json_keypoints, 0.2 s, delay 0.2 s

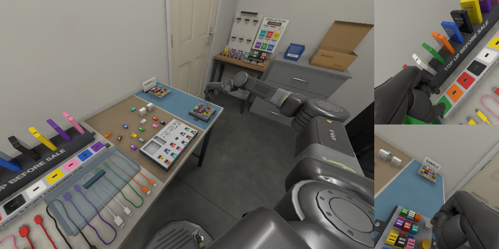R 605 -459 88, 22 17 -96, 91 32 26, 0, tips 21 44 80, 17 49 125, 6 44 74, -10 41 66, -22 39 60. L 364 462 123, 0 0 -100, -98 -20 0, 10, tips 15 -29 124, 16 -64 125, 6 -43 74, -10 -40 66, -21 -39 60. Base. Head -29 40. Camera 123 -41 507, 59 -37 -72, -47 -88 5
{"right": {"points": [579.2, -479.2, 203.6, 595.9, -461.9, 85.6, 614.1, -455.5, 90.8], "thumb": [21.3, 44.1, 80.2], "index": [16.9, 49.1, 124.9], "middle": [6.1, 43.7, 74.2], "ring": [-10.2, 40.5, 66.2], "little": [-22.2, 38.9, 59.6]}, "left": {"points": [364.2, 461.9, 243.5, 349.3, 458.6, 123.5, 378.2, 464.5, 123.4], "thumb": [14.7, -29.3, 124.1], "index": [15.6, -64.2, 125.5], "middle": [6.3, -43.3, 74.1], "ring": [-9.8, -40.4, 66.0], "little": [-21.3, -39.3, 59.6]}, "base": [0.0, 0.0, 0.000], "head": [-0.498, 0.700]}

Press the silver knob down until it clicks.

{"right": {"points": [504.6, -479.6, 254.8, 521.1, -462.0, 136.8, 539.3, -455.6, 142.0], "thumb": [21.3, 44.7, 80.0], "index": [17.0, 48.1, 124.9], "middle": [5.7, 43.4, 74.3], "ring": [-10.2, 40.5, 66.1], "little": [-22.6, 39.0, 59.5]}, "left": {"points": [362.5, 461.9, 243.6, 347.5, 458.4, 123.7, 376.7, 464.3, 123.6], "thumb": [15.0, -29.6, 124.1], "index": [15.5, -64.0, 125.4], "middle": [6.2, -43.3, 74.2], "ring": [-9.8, -40.5, 65.9], "little": [-21.1, -39.2, 59.8]}, "base": [-0.1, 0.0, 0.000]}
